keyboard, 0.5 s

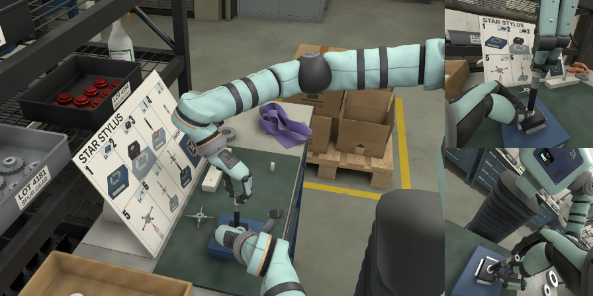R 20 628 684, 0 100 -1, 80 -1 -61, 10, tips 13 28 104, 20 51 105, 5 50 106. L 16 721 665, 20 67 72, 96 0 -28, 0, tips 15 -32 105, 14 -46 105, 5 -37 61. Base. Camera 1649, -1 59 81, 100 2 0

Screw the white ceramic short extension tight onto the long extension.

R> d1 e21 x10 thumb 0 4 -1 index 0 -4 -1 middle 0 -5 -1
